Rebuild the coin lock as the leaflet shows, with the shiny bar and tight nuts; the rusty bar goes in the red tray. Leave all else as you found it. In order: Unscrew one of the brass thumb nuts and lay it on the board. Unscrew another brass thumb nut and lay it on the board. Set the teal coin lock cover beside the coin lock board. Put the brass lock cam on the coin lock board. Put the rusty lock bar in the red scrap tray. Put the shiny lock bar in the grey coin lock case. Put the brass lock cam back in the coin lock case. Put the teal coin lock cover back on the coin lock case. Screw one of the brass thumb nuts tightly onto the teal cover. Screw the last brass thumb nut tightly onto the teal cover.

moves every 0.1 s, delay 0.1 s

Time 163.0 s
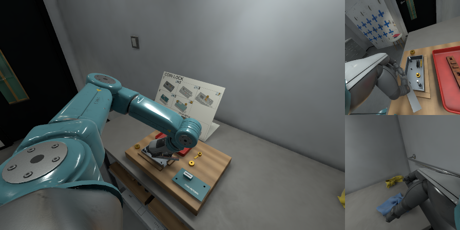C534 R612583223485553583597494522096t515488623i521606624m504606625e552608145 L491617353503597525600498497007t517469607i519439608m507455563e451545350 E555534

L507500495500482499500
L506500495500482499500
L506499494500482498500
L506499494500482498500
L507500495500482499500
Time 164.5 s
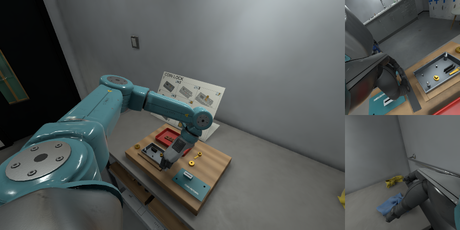C534 R612583224484553583597494522096t515488623i521606624m504606625e551608145 L499618345487597520563492578007t517469607i519439608m507455563e459546351 E555534

L501510500t502490494
L500511500
L499511500
L500510500
L500509500
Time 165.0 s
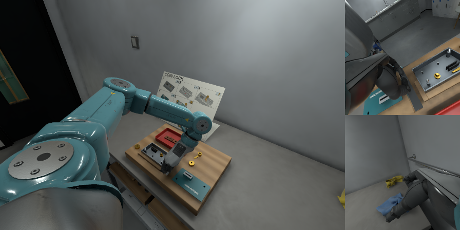C534 R612583224485553583597493522096t515488623i521606624m504606625e552608145 L499623345486597520562492578007t518469607i519439608m507455563e460549351 E555534

L500506500
hold
hold
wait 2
L500502500
L500505499
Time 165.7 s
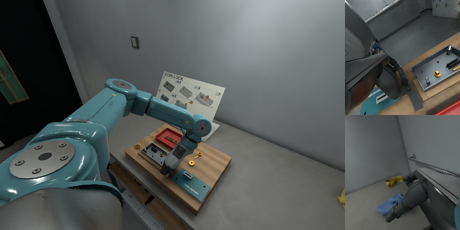C534 R612583224485553583597493522096t515488623i521606624m504606625e551608145 L499625345486597520562492578007t518469607i519439608m507455563e461549351 E555534

L501506499
L502505499
L502503498
L502503498
L502504498
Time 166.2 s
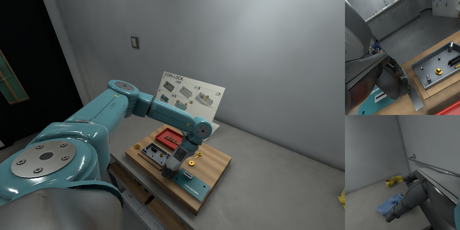C534 R612583224484553583597494522096t515488623i521606624m504606625e551608145 L500628344486597520562492578007t518469607i519439608m507455563e462550351 E555534

L502504498
hold
L501501499
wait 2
L501502500500499500500t500495497i500505498
Lt499500500i500501500
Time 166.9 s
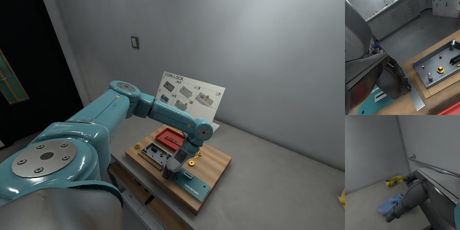C534 R612583224485553583597493522096t515488623i521606624m504606625e552608145 L501628344486597520561493579007t518469607i518439608m507455563e463551351 E555534

Lt500501500i500499500
L500500500499500499500t500502500i500498500
L499494501493500496500t500503500i500497500
L499488502486499492500t500504500i500497500
L499486503484498491500t500502500i500497500m500501505
